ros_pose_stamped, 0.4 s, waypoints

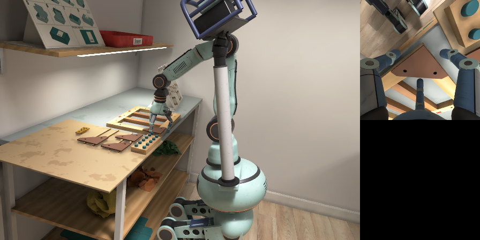R 292 -9 28, 0 0 -100, 93 37 0, 92, tips 0 -54 146, 47 27 146, -47 27 147. Base. Camera -142 1296 534, 23 -92 -31, -95 -27 12
pose: {position: {x: 0.2921, y: -0.0091, z: 0.0278}, orientation: {x: -0.563, y: -0.826, z: 0.000, w: 0.001}}
gripper: {position: 0.0925}
thumb: {thumb_x: 0.0000, thumb_y: -0.0539, thumb_z: 0.1464}
index: {index_x: 0.0469, index_y: 0.0271, index_z: 0.1465}
middle: {middle_x: -0.0471, middle_y: 0.0275, middle_z: 0.1466}
base: {forward: 0.0000, left: 0.0000, turn_left: 0.000}

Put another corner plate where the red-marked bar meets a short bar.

pose: {position: {x: 0.2979, y: 0.0079, z: 0.0615}, orientation: {x: -0.563, y: -0.826, z: 0.000, w: 0.001}}
gripper: {position: 0.0929}
thumb: {thumb_x: 0.0000, thumb_y: -0.0542, thumb_z: 0.1464}
index: {index_x: 0.0477, index_y: 0.0270, index_z: 0.1464}
middle: {middle_x: -0.0472, middle_y: 0.0273, middle_z: 0.1466}
base: {forward: 0.0000, left: 0.0001, turn_left: 0.000}
